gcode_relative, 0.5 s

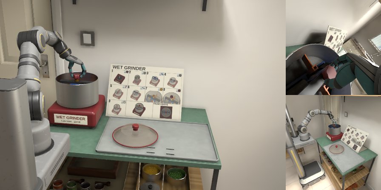R 587 -7 1045, -1 2 -100, 24 -97 -2, 33, tips 11 16 104, 20 61 105, 5 60 105. Base. Camera -795 -447 1506, 93 6 -37, 8 -100 4

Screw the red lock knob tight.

G91 G1 X-0.7 Y-0.3 Z-0.8 A0.2 B0.1 C-4.4 S17.6
M100 (thumb) 1.2 0.7 -0.2
